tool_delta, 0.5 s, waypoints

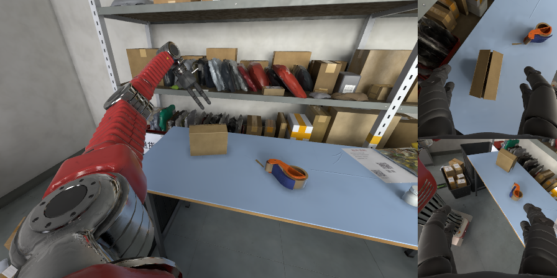R 406 124 70, -50 65 57, 65 -15 74, 126, tips 18 -74 147, 18 74 147, -18 74 147, -18 -74 147. L -36 232 793, 54 83 15, 27 0 -96, 126, tips 18 74 146, 18 -74 147, -18 -74 147, -18 74 146. Camera 1282, 0 49 87, 100 0 0

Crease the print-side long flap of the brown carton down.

R500500500 L501500494500500500500t500499500i500500500m500500500r500500500
